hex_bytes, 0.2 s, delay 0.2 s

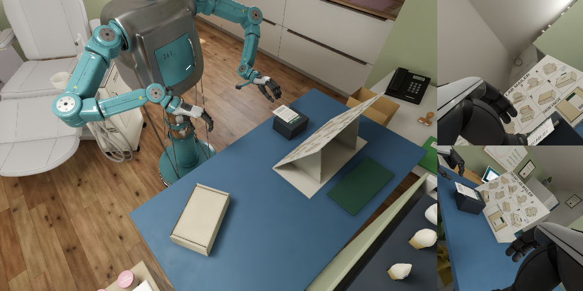R -112 717 681, 22 97 -5, 95 -22 -23, 58, tips 15 10 124, 21 83 126, 5 83 125. L 217 779 911, 50 57 -65, -35 82 45, 29, tips 15 -25 124, 21 -69 125, 4 -69 126. Base. Camera 898, -5 77 63, 100 6 0

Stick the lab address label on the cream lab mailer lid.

8008008008008008006648008008008008008008008008008027D08E280881280CB38800800800800800800800800800800800800
